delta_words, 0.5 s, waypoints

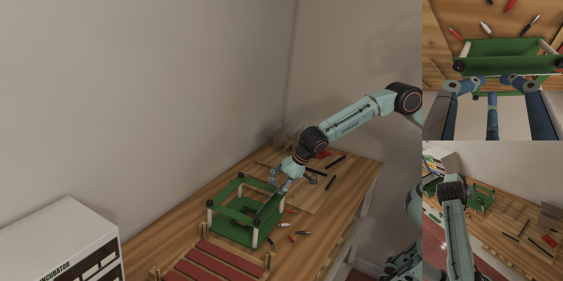R 278 731 1110, -35 91 21, -86 -22 -45, 30, tips 0 -22 146, 20 11 146, -20 11 147. Base. Camera 1739, 1 44 90, 100 -2 0

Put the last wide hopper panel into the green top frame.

R away 1 tipaway 0 open 1t500500500i500499500m500500500 B500435502
